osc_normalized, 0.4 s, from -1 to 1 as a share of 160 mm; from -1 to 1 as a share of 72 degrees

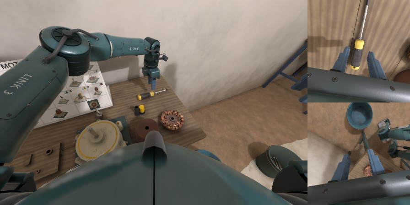R 309 -389 293, 1 3 -100, -94 35 0, 40. L 581 13 85, 0 0 -100, -92 -38 0, 40. Base. Head 0 50. Camera 106 0 491, 64 0 -77, 0 -100 0

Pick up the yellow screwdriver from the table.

[0.000, 0.000, 0.000, 0.000, 0.000, 0.000, 0.28, -0.011, -0.002, -0.307, 0.000, -0.001, 0.029, 0.34, 0.000, 0.000, 0.000, 0.000, 0.000]
